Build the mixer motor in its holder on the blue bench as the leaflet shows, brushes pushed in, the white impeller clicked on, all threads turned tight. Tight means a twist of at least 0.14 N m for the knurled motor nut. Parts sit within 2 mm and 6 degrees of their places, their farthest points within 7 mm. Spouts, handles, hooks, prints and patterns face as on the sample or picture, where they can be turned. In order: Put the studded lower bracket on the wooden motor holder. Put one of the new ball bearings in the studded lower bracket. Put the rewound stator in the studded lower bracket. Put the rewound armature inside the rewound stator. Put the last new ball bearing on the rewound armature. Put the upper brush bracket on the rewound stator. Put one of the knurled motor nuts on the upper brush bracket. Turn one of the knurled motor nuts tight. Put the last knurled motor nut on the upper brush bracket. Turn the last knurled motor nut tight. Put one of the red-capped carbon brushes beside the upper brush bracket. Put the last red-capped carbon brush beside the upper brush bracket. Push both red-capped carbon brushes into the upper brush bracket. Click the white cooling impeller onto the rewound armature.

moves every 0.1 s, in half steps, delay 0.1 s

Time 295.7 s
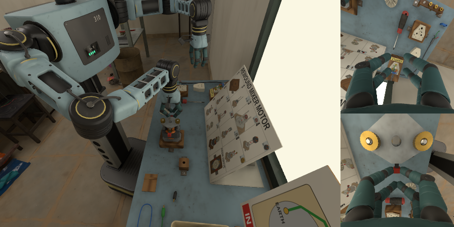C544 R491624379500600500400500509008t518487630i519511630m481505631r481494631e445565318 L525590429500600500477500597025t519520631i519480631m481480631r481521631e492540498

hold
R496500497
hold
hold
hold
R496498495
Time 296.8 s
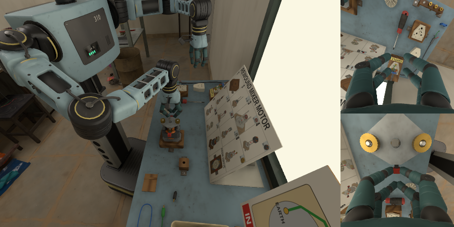C544 R491624378500600500400500509008t518487630i519511630m481505631r481494631e444565317 L525591429500600500477500597025t519520631i519480631m481480631r481521631e492540498

Rt500503499i500495498m500494498r500506498
Rt500499500i500501500m500501500r500499500
Rt500497500i500503500m500503500r500497500
Rt500495500i500505500m500505500r500495500
hold
Rt500498500i500502500m500506500r500494500
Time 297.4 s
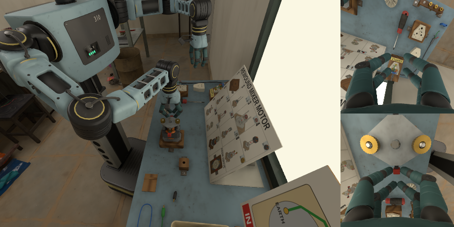C544 R491624378500600500400500510016t518483631i519515630m481509631r481491631e444565317 L525590428500600500477500597025t519520631i519480631m481480631r481521631e492540498

Rt500501500m500508500r500493500
R497496499i500500501
R497484499i500501501r500496500
R497468499
R498446501
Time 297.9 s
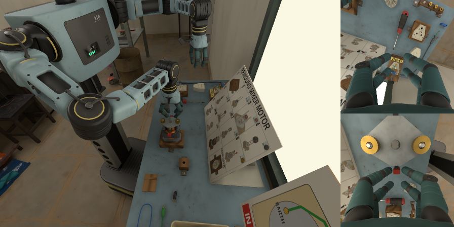C544 R491623378500600500400500510018t518483631i519517631m481517631r481483631e445564317 L525590429500600500477500597025t519520631i519480631m481480631r481521631e492540498

R496432502t501500500
R496430502
R498440501
R497460499
hold
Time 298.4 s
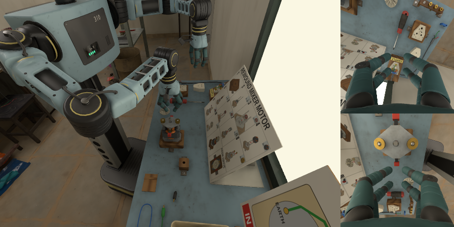C544 R491611378500600500400500510018t519483631i519517631m481517631r481483631e446559316 L525590429500600500477500597025t519520631i519480631m481480631r481521631e492540498

hold
hold
hold
Rt500494500i500506500m500506500r500494500
Rt500482500i500518500m500518500r500482500
Rt500471500i500529500m500529500r500471500
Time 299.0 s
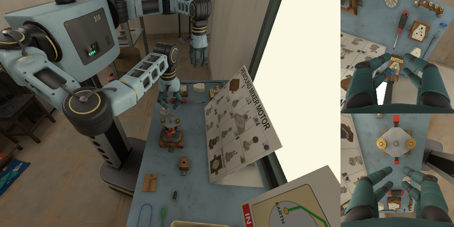C544 R491610378500600500400500510020t519482631i519518631m481518631r481482631e446559316 L525590429500600500477500597025t519520631i519480631m481480631r481521631e492540498

Rt500464500i500537500m500537500r500463500
Rt500467500i500535499m500535499r500465499
hold
Ri500513499
hold
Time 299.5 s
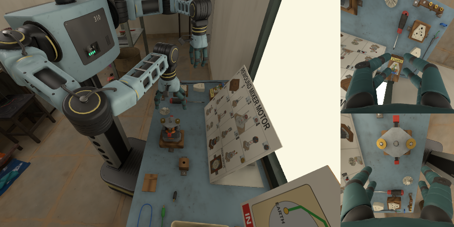C544 R491610378500600500400500510111t519435631i519563631m481563632r481437631e446559316 L525590429500600500477500597025t519520631i519480631m481480631r481521631e492540498

hold
R496500495500484500500r500499500
R494502487500468500500
R490504478500444500500
R488506470502426499500
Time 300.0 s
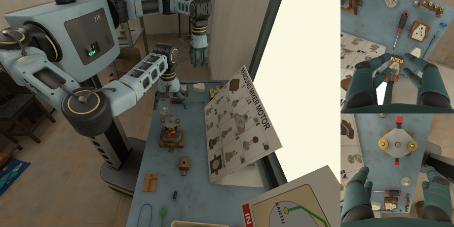C544 R491610377500600500400500500112t519434631i519566631m481565631r481434631e446559315 L525591429500600500477500597025t519520631i519480631m481480631r481521631e492540498

R486506467502412499500
R484506466501404502500
R483508464500402500500
R485508463500400500500
R485508463500400500500
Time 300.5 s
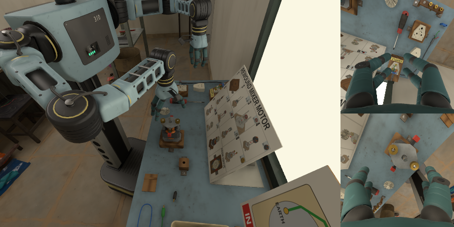C544 R488612371500600500418500442112t519434631i519566631m481565631r481434631e443557310 L525590429500600500477500597025t519520631i519480631m481480631r481521631e492540498

R485508463500400500500
R486510465500402500500
R486516465500406500500
R487522473500422500500
R490526478500444500500
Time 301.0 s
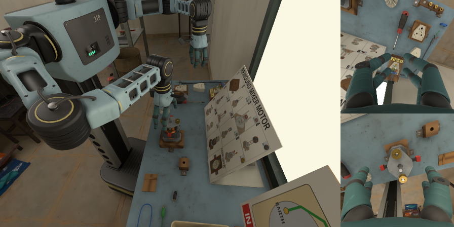C544 R486614364500600500472500404112t519434631i519566631m481565631r481434631e438554304 L525590428500600500477500597025t519520631i519480631m481480631r481521631e492540498

R492520488500466500500
R495512494
hold
hold
hold
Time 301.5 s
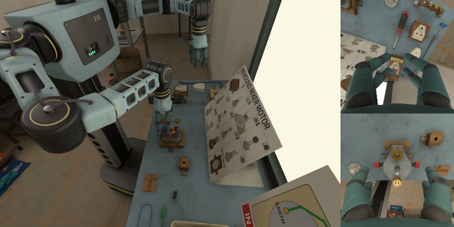C544 R485617362500600500491500400112t519434631i519566631m481565631r481434631e436555303 L525590428500600500477500597025t519520631i519480631m481480631r481521631e492540498

hold
R498510501
R498520501
R498528501
R498532501500502500500
R498532501
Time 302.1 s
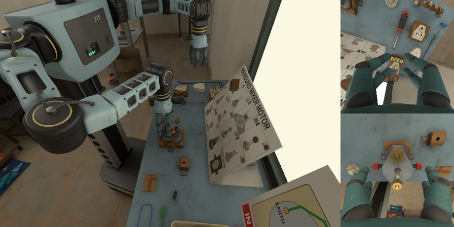C544 R485620362500600500491500400112t519434631i519566631m481565631r481434631e436556303 L525590428500600500477500597025t519520631i519480631m481480631r481521631e492540498

R497530499
R499522498
hold
hold
hold
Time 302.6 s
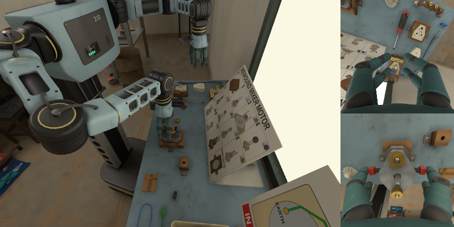C544 R485625362500600500490500400112t519434631i519566631m481565631r481434631e436558304 L525590428500600500477500597025t519520631i519480631m481480631r481521631e492540498

hold
Rt500506500i500494500m500494500r500506500
Rt500512500i500488500m500488500r500513500
Rt500508500i500491500m500488500
Rt500497500i500502500m500488500r500512500
Rm500489500r500511500
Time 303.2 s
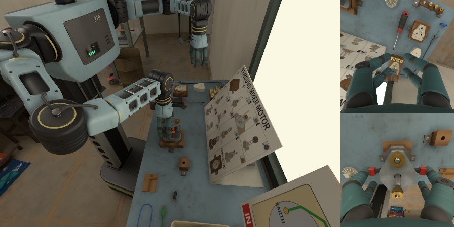C544 R485625362500600500490500400109t519438630i519563630m481553631r481447631e436558304 L525590429500600500477500597025t519520631i519480631m481480631r481521631e492540498

Rm500488500r500512500
Rt500507502i500490503m500495501r500505501
Rt500523503i500467503m500476499r500524499
Rt500508500i500489500m500496500r500504500
Rt500514503i500477504m500479497r500521497
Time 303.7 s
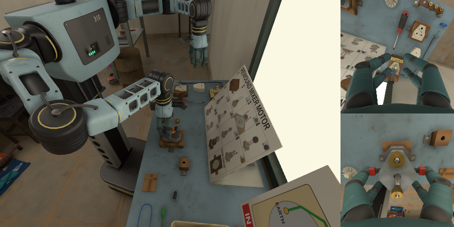C544 R485625362500600500490500400101t519441632i519558632m481537632r481463632e436558304 L525590428500600500477500597025t519520631i519480631m481480631r481521631e492540498

Rt500531503i500452499m500463487r500537487
Rt500548499i500429487m500447471r500553471
Rt500546497i500433485m500458475r500542475
R498496501499500498500t499543487i500437471m500471479r500530478
Rt498544486m500476484r500526482
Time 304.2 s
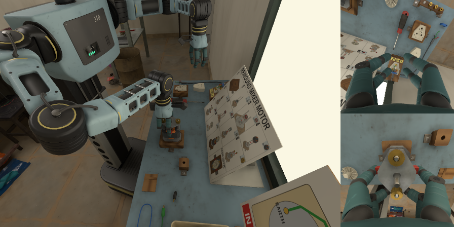C544 R485626361500600500491500400075t520454634i519545635m481506623r481493624e436558304 L524590428500600500477500597025t519520631i519480631m481480631r481521631e492540498

Ri500436470
Rt498538490i500442477m500480488r500521487
Rt498505499i500494497m500541507r500459507
Rt498506499i500493497m500548506r500452506
Rt499508499i500492496m500552503r500447503
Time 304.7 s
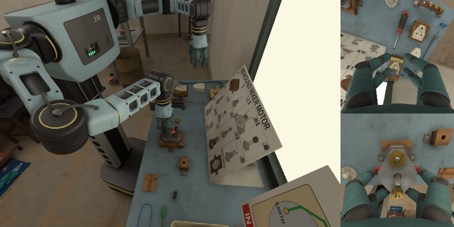C544 R485626362499600499491499400076t519454631i519547632m481517628r481484628e436558304 L525590428500600500477500597025t519520631i519480631m481480631r481521631e492540498

Rt500509499i500489497m500520500r500479500
Rt500510499i500487498m500498500r500502500
Rt500511499i500486499m500489501r500511501
R497494499i500484500m500490501r500510501
Rt500512499i500483499
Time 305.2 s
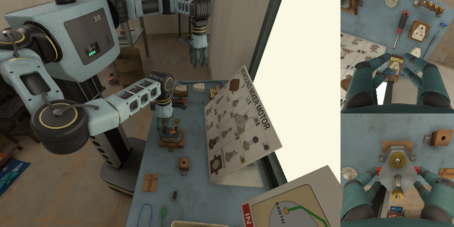C544 R485626362500600500490500400077t518455630i519548629m481545631r481456631e436558304 L525590429500600500477500597025t519520631i519480631m481480631r481521631e492540498

Rt501513500i500482500m500497500
R497498499500500500500t501514500i500480500
Rt501515500i500479500
Rt500516500i500478500
Rt500517500i500476500
R497500499500500500500t500517499i500475499
Rt500518499i500474499
R497500499t500519499i500472498
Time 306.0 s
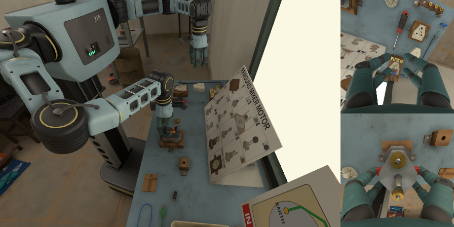C544 R485626362499600499491499400076t519455631i519548630m481540631r481459631e437558304 L525590429500600500477500597025t519520631i519480631m481480631r481521631e492540498

Ri500471498
Rt500516500i500473499m500504500r500496500
Rt500504502i500485503m500516500r500485500
Rt500502502i500486503r500485500
Rt500500502i500488503
Rt500499501i500490502
Rt500498501i500492502
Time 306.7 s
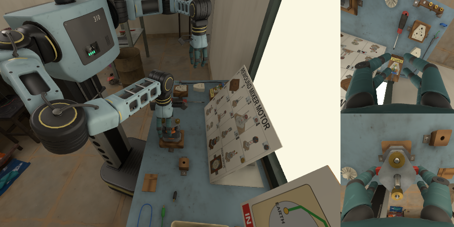C544 R485626361499600499491499400078t519452633i519547633m481555631r481445631e437558304 L524590428500600500477500597025t519520631i519480631m481480631r481521631e492540498

Rt500497501i500495502
R497488504t500496500i500497501
R497468504502500499500t500495499i500499501
R496452502t500495498i500500499
R496444502501500497500i500501499
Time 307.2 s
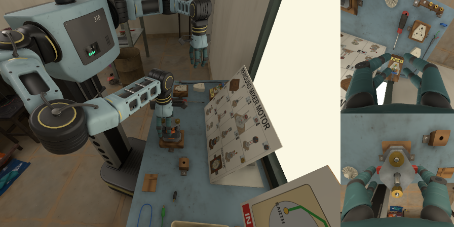C544 R485622362500600500490500400086t519446632i519548634m481556631r481444631e436557304 L525591428500600500477500597025t519520631i519480631m481480631r481521631e492540498

R496454502i500502499
Rt500499499i500507498
R497488499i500508498
hold
hold
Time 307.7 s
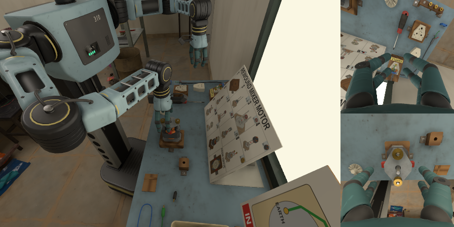C544 R485617362500600500490500400093t519444631i519553632m481556631r481444631e437555303 L525590429500600500477500597025t519520631i519480631m481480631r481521631e492540498

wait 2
Rt500498500i500502500m500502500r500498500
Rt500495500i500506500m500505500r500494500
Rt500492500i500509500m500508500r500491500
Rt500492500i500509500m500508500r500492500
hold
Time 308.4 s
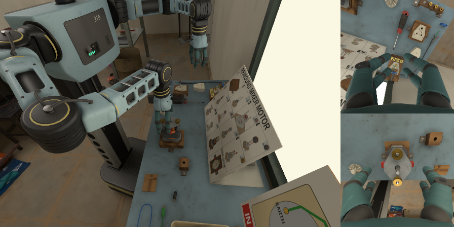C544 R485617362500600500490500400108t519438631i519562631m481562631r481438631e436554303 L525590428500600500477500597025t519520631i519480631m481480631r481521631e492540498

Rr500497500
Rr500499500
hold
R497494499t500508500i500492500m500493500r500507500
R498474501500498500500t500513500i500488500m500488500r500512500
R495452509500492500500t500512500r500511500
R491432537500474500500t500511499i500490499m500489499r500511499
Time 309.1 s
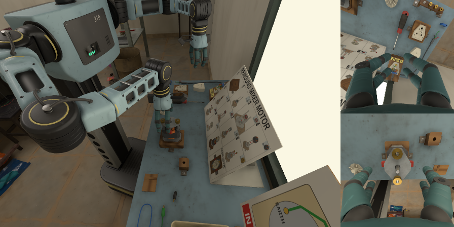C544 R485614362500600500492500400095t519445631i519557632m481556632r481443632e437553302 L525590428500600500477500597025t519520631i519480631m481480631r481521631e492540498

R486428569500452500500t500512498i500490499m500489499r500511499
R480450602500428500500t500512493i500489499m500489497r500511498
R476480627500410500500t500515486i500488492m500488490r500512490
R471506640501400502500t500516483i500487487m500484485r500515485
R470522643501398502500t500513486i500483482m500484483r500516483
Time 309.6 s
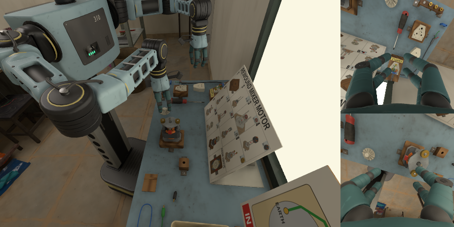C544 R482605378500600500531500405063t519463622i519543628m481542626r481458627e444550309 L525590428500600500477500597025t519520631i519480631m481480631r481521631e492540498

R471536635501404502500t500509491i500486486m500487487r500513487
R472550622502412499500t500509495i500490489m500491490r500509490
R477568595502432499500t500503498i500491494m500492495r500508495
R483582568502450499500t500503499i500493496m500496497r500507497
R490594540502470499500t500502500i500498498m500497499r500503499
